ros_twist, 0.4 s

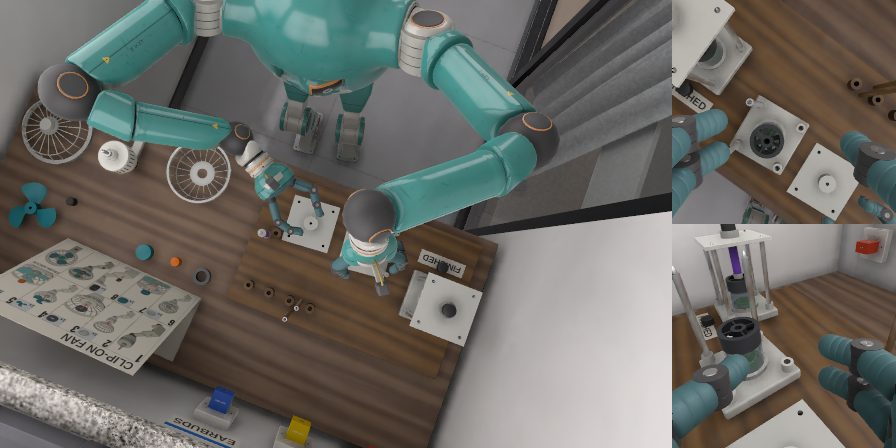R 479 61 163, 58 77 -27, 79 -61 -1, 44, tips 0 -31 145, 12 30 147, -12 30 147. L 554 205 315, 31 14 -94, 40 -92 0, 71, tips 0 45 146, 12 -44 147, -12 -43 146. Base. Camera 542 138 1086, -7 -1 -100, -20 98 0

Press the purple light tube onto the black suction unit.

right_twist: {linear: {x: 0.039, y: -0.222, z: -0.012}, angular: {x: -0.24, y: 0.15, z: -0.02}}
right_gripper: {position: 0.044}
right_thumb: {thumb_x: 0.000, thumb_y: 0.000, thumb_z: 0.000}
right_index: {index_x: 0.000, index_y: 0.000, index_z: 0.000}
right_middle: {middle_x: 0.000, middle_y: 0.000, middle_z: 0.000}
left_twist: {linear: {x: 0.000, y: 0.000, z: 0.000}, angular: {x: 0.00, y: 0.00, z: 0.00}}
left_gripper: {position: 0.072}
left_thumb: {thumb_x: 0.000, thumb_y: 0.000, thumb_z: 0.000}
left_index: {index_x: 0.000, index_y: 0.000, index_z: 0.000}
left_middle: {middle_x: 0.000, middle_y: 0.000, middle_z: 0.000}
cmd_vel: {linear: {x: 0.000, y: 0.000}, angular: {z: 0.000}}
